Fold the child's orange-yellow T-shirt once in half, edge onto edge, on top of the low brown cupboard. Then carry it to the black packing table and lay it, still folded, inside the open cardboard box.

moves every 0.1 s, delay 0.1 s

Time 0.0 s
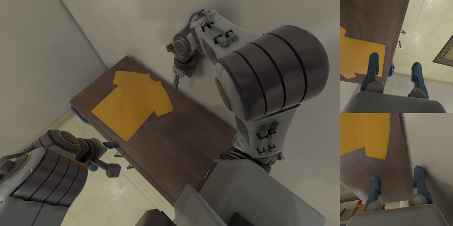C568 R512608330500600500564500577072e527530274 L450602254500600500436500423072e459530195 E450569

hold
E506498
E521493
E543485
E569477
E595468
E618460
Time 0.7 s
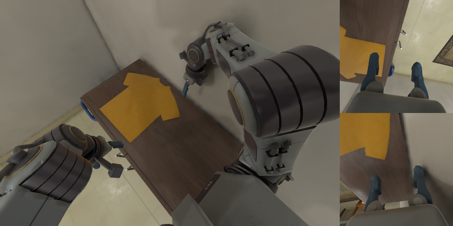C564 R531609324500600500578500563072e534531267 L454603263500600500422500438072e452531203 E461565

E639453
E655448
E667444
E675441
E677440
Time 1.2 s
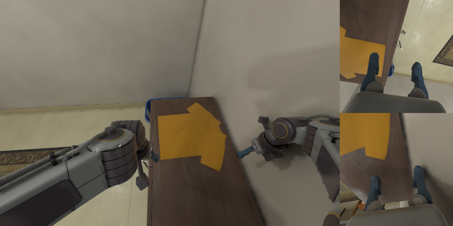C549 R585613272500600500599500488072e546535229 L487607283500600500401500512072e443535243 E507549

E675441
E668444
E656448
E640453
E620459
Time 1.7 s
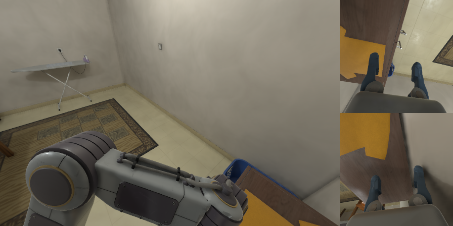C531 R584620185500600500551500414072e526541190 L534613270500600500450500586072e475542281 E560532

E596467
E570476
E542486
hold
hold
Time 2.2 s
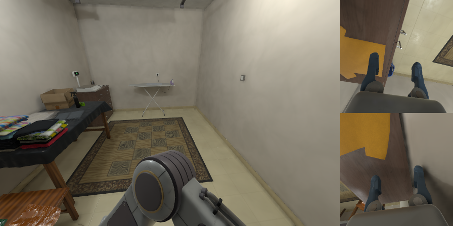C523 R557623153500600500509500400072e507545182 L549617250500600500491500600072e500545285 E585523

hold
hold
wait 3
E490505
E468515
E438529
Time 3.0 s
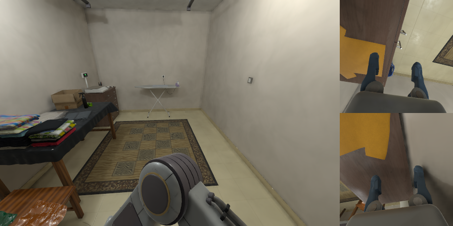C523 R558623153500600500509500400072e508545182 L548617251500600500491500600072e500545285 E585524

E407543
E379556
E358566
E345572
E342574
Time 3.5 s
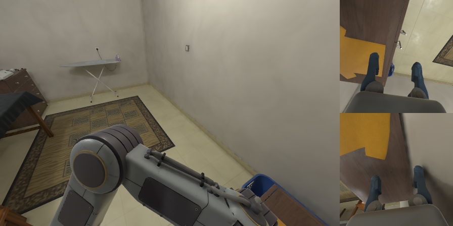C538 R589617198500600500562500422072e531539195 L528611275500600500438500578072e468539278 E552539

E347572
E361565
E383555
E412541
E446525
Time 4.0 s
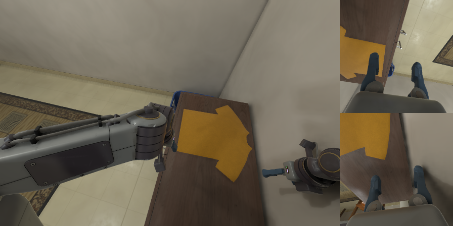C559 R585610273500600500599500487072e546532231 L488604286500600500401500514072e443532247 E508559

hold
hold
hold
hold
hold
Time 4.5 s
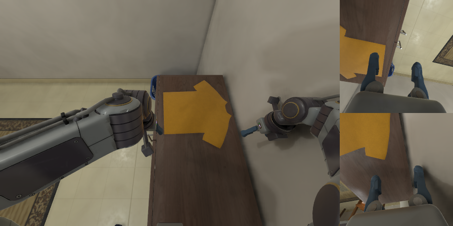C562 R579609285500600500600500500072e546531238 L481603285500600500400500500072e442531240 E500563

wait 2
R500498500 L500498500
R500494500e500494500 L500494500e500494500
R500488500e500488500 L500488500e500488500
R500482500e500481501 L500482500e500481501
R500477500e500477500 L500477500e500477500
R500472500e500474499 L500472500e500474499
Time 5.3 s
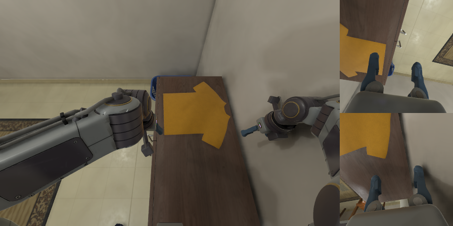C562 R579609285500600500600500500072e546531238 L481603285500600500400500500072e442531240 E500563

R500469500e501473498 L500469500e501473498
R500470500e501473498 L500470500e501473498
R500473500e501474499 L500473500e501474499
R500475500e500475500 L500475500e500475500
R500477500e500476501 L500476500e500476501
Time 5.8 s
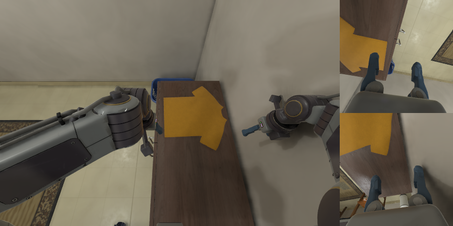C562 R579607285500600500600500500072e546530237 L481601285500600500400500500072e442531239 E500563

R500476500e500476501 L500476500e500476500
R500477500e500476501 L500477500e500476500
R500475500e500475500 L500475500e500475500
R500474500e500475500 L500474500e500475500
R500475500e500475500 L500475500e500475500
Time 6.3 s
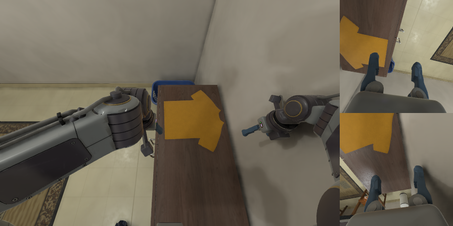C562 R579607285500600500600500500072e546530237 L481601285500600500400500500072e442531239 E500563

R500476500e500475500 L500476500e500475500
R500476500e500475500 L500475500e500475500
R500475500e500475500 L500475500e500475500
R500475500e500475500 L500475500e500475500
R500476500e500475501 L500477500e500476501
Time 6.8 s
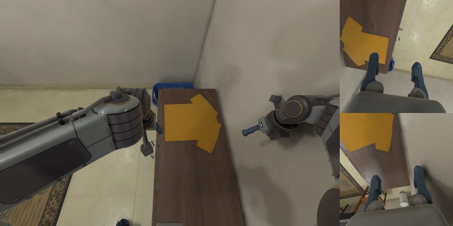C562 R579608285500600500600500500072e546530237 L481601285500600500400500500072e442531239 E500563

R500475500e500475500 L500475500e500475500
R500476500e500475501 L500476500e500475500
R500475500e500475500 L500474500e500475500
R500476500e500475500 L500476500e500475501
R500478500e500476502 L500479501e500476502
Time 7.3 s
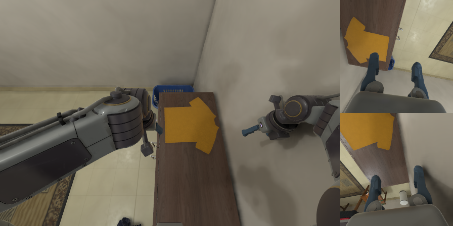C562 R579608285500600500600500500072e546531238 L481601285500600500400500500072e442531239 E500563

R500484500e499479503 L500484500e499479503
R500490500e499486503 L500490500e499486502
hold
hold
hold
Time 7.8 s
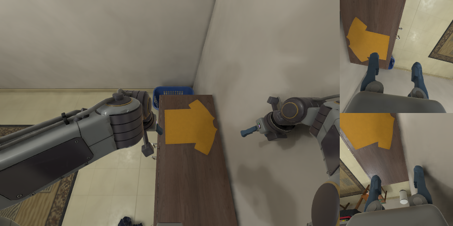C562 R579610285500600500600500500072e546531239 L481603285500600500400500500072e442531240 E500563

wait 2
B505500501
B515499502
B528498503
B540498504
B549498505
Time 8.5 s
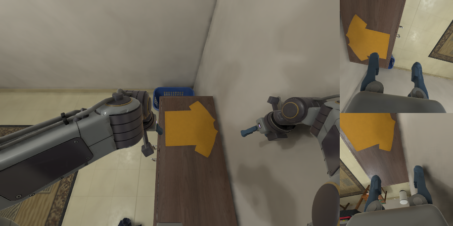C563 R579610285500600500600500500072e546531241 L481603285500600500400500500072e442531243 E500563

B556498507
B561497507
B564497507
B563497507
B559497507
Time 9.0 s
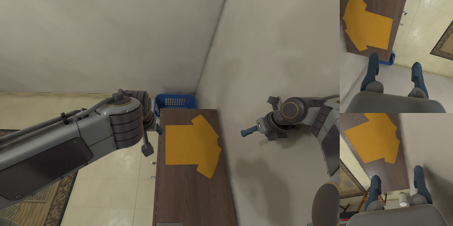C562 R579610285500600500600500500072e546531242 L481603285500600500400500500072e442531243 E500563

B553497506
B546498505
B536499504
B524499503
B511499502
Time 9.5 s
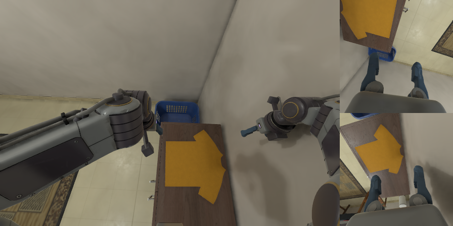C562 R579609286500600500600500500072e546531239 L481603285500600500400500500072e442531241 E500563

hold
hold
hold
hold
hold
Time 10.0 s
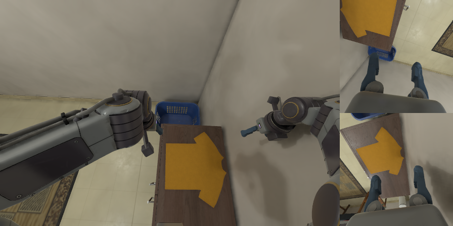C562 R579610285500600500600500500072e546531238 L481603285500600500400500500072e442531240 E500563

R498506498500508500478 L503506498500492500478
R496513495500516500500 L506513495500484500500
R494523491500521500500 L511524492500479500500
R492530488500522500500 L515532489500478500500
R490538486500523500500 L518541486500478500500
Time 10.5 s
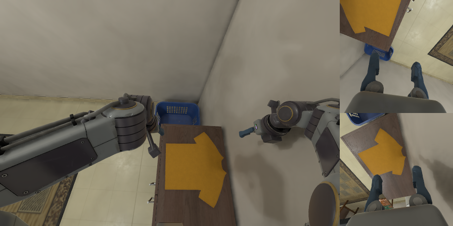C562 R578615283500600500598500481059e545532239 L484609283500600500402500481063e442534244 E500563

R488544484500523500500e498507511 L520547485500477500500
R488548484500523500500e503508513 L520551484500477499500
R488550484500523500500e507511516 L520553484500477499500
R489550485500523500500e513512519 L519554485500478499500
R489549485500522500500e513516522 L518554486500478500500
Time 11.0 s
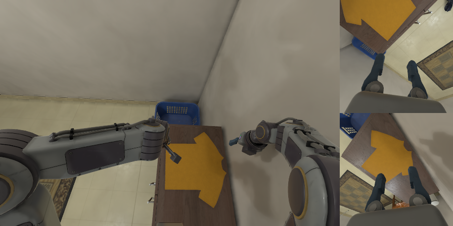C562 R573636277500600500585500448050e546536246 L493631277499600500415499448050e448545256 E500563

R491549486500522500500 L517554487501478500500
R491550487500522500500 L516555488501477499500
R491551488500522500500 L515556488501477499500
R492551489501523500500 L515556489500477499500
R493552490501523499500 L514557490500478500500
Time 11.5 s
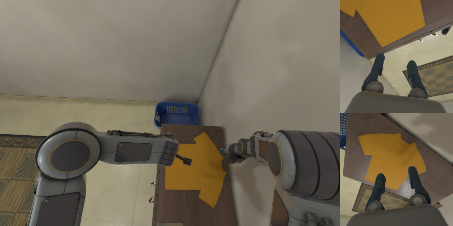C562 R568659271500600499562500421050e551550259 L500656271500600500438500421050e459563265 E500563

R493551491501523500500 L512557491501478500500
R493550491500522500500 L510556492501478500500
R494548492500522500500 L509553493501478500500
R495543494500522500500 L508547494501477499500
R496536495501523500500 L507540495501477499500
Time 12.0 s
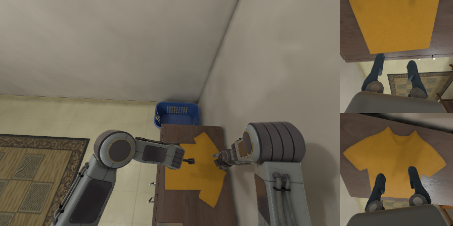C562 R566682267500600500530500405050e555569268 L505681267499600500469499405050e467584267 E500563

R498527496501523500500 L504530497501477500500
R498519497500521500500 L503522498500479500500
R499511499500514500500 L501513500500486500500
hold
hold
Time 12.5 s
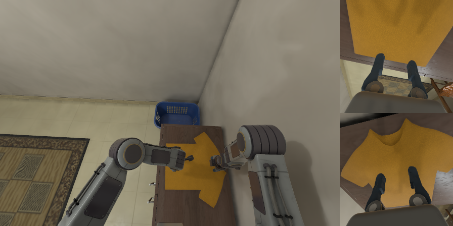C562 R565693265500600500501500400050e557577270 L507693266500600500499500400050e469593266 E500563

L500500500
R500500500500500500500
R500502500 L500502500
R501516499 L501515500e498518498
R501531499 L501531500e497535494
R500541498 L501541499e497545490
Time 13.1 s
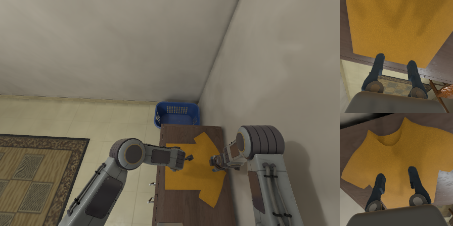C562 R565696265500600500500500400050e558582271 L507696266500600500499500400050e468599265 E500563

R500541498 L500541499e499544487
R500532499 L500532499e499534488
R501520500 L499521499
R500509501 L499511500
hold
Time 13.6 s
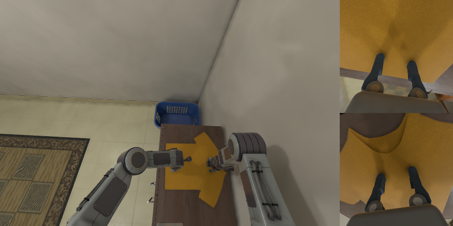C562 R565710265500600500500500400050e559595270 L507710265500600500499500400050e468612261 E500563

R500504500
hold
R500503500
hold
R500503500500501500490 L500503500500500500490
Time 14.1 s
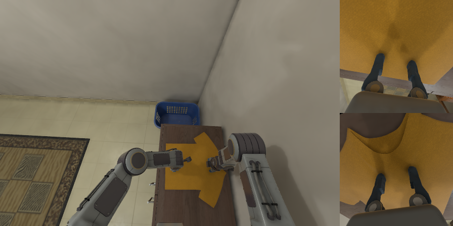C562 R565710265500600500500500400050e559594270 L507710265500600500499500400050e468612261 E500563

R501503500500500500490 L500503500500500500490
R501503500500500500490 L501503500500500500490
R502503499500500500490
R502503499500500500490 L501503499500500500490
R502503499500500499490 L501504498500500500490
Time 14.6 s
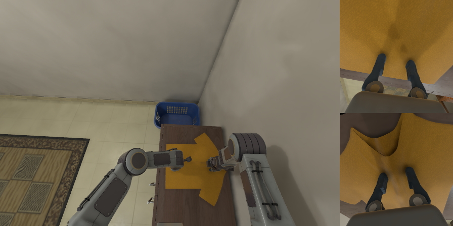C562 R565710265500600500500500400035e559594270 L508710266500600500499500400041e469612260 E500563

R502504499500500499490 L502504498500500500490
R502504499500500500490 L501504499500500500490
R502504498500500500490 L501504499500500500490
R502503498500500500491 L501504498500500500490
R502503498500500500493 L501504498500500500490e500506497
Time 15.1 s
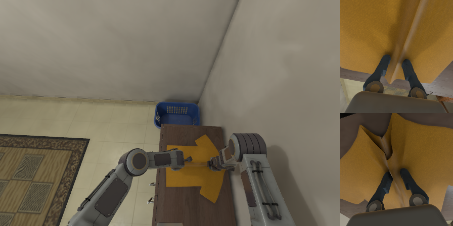C562 R566710265500600500500500400013e559595270 L508710266500600500499500400020e469613260 E500563

R502503499500500500495 L501504498500500500491
L501504499500500500493
L501503499500500500495
hold
R501503498500500500490
